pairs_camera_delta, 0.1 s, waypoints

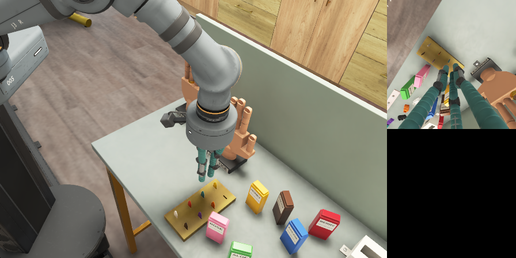R 27 105 706, -5 70 71, -55 -61 57, 14. Base. Camera 682, 4 -70 -71

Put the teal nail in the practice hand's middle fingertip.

position x=+0 y=+10 z=+3 rotation rx=-0.1 ry=-2.5 rz=-3.0 | base forward=+0 left=+0 turn_left=+0.0
